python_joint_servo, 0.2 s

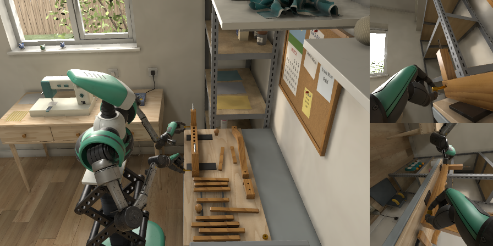R joints 29 37 -64 133 11 -57 -25, 373 35 57, 70 0 -71, 0 100 0, 4, tips 15 33 124, 16 57 125, 7 46 63, -11 42 56, -22 42 51. L joints 2 72 -53 113 -51 -108 145, 375 481 54, 70 62 -36, -1 -50 -87, 4, tips 15 -32 124, 16 -58 126, 6 -45 65, -10 -42 58, -21 -40 53. Torso joints 280. Base. Camera 425 -1316 1185, -2 85 -52, 100 0 -3
right.servo_j([0.515, 0.654, -1.109, 2.327, 0.199, -0.999, -0.433])
right.gripper.move(0.004)
right.move_thumb(0.015, 0.033, 0.124)
right.move_index(0.016, 0.057, 0.125)
right.move_middle(0.007, 0.046, 0.063)
right.move_ring(-0.011, 0.042, 0.056)
right.move_little(-0.022, 0.042, 0.051)
left.servo_j([0.040, 1.252, -0.922, 1.966, -0.893, -1.890, 2.539])
left.gripper.move(0.004)
left.move_thumb(0.015, -0.032, 0.124)
left.move_index(0.016, -0.058, 0.126)
left.move_middle(0.006, -0.045, 0.065)
left.move_ring(-0.010, -0.042, 0.058)
left.move_little(-0.021, -0.040, 0.053)
torso.move(0.280)
base.move(0.000, 0.000, 0.000)

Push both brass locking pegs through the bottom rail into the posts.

right.servo_j([0.509, 0.650, -1.107, 2.321, 0.194, -0.996, -0.426])
right.gripper.move(0.000)
right.move_thumb(0.017, 0.045, 0.120)
right.move_index(0.017, 0.045, 0.121)
right.move_middle(0.007, 0.045, 0.064)
right.move_ring(-0.010, 0.042, 0.056)
left.servo_j([0.041, 1.257, -0.915, 1.984, -0.872, -1.897, 2.511])
left.gripper.move(0.000)
left.move_thumb(0.017, -0.039, 0.122)
left.move_index(0.017, -0.052, 0.124)
left.move_little(-0.021, -0.041, 0.053)
